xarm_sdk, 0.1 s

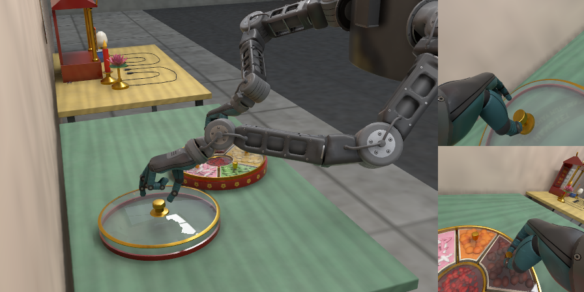R 478 -252 57, 30 15 -94, 56 -83 5, 3, tips 15 33 124, 16 59 125, 7 45 63, -10 42 56. L 734 106 88, 31 -6 -95, -93 19 -31, 33, tips 15 -14 124, 15 -80 125, 6 -43 74, -10 -40 66. Base. Camera 903 1156 648, -28 -88 -38, -95 31 -3
right.set_servo_cartesian([478.4, -252.0, 57.4, 177.2, -19.2, 34.9])
right.set_gripper_position(30)
right.move_thumb(15.3, 33.2, 124.1)
right.move_index(15.8, 58.6, 124.8)
right.move_middle(6.5, 44.7, 63.4)
right.move_ring(-9.9, 42.3, 56.0)
left.set_servo_cartesian([734.0, 105.9, 88.4, -161.8, 0.1, -101.7])
left.set_gripper_position(295)
left.move_thumb(15.0, -13.6, 124.2)
left.move_index(14.9, -80.5, 125.1)
left.move_middle(6.0, -43.3, 74.1)
left.move_ring(-9.8, -40.3, 65.8)
base.move(0.0, 0.0, 0.0)

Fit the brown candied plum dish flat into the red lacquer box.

right.set_servo_cartesian([478.4, -252.3, 57.3, 177.2, -19.2, 34.9])
right.set_gripper_position(0)
right.move_thumb(16.3, 42.2, 121.1)
right.move_index(17.8, 50.6, 121.8)
right.move_ring(-9.9, 43.3, 56.0)
left.set_servo_cartesian([732.6, 106.1, 83.4, -161.8, 0.1, -101.7])
left.set_gripper_position(244)
left.move_thumb(15.0, -19.6, 124.2)
left.move_index(14.9, -75.5, 125.1)
left.move_middle(5.7, -43.5, 73.9)
left.move_ring(-9.8, -40.7, 66.0)
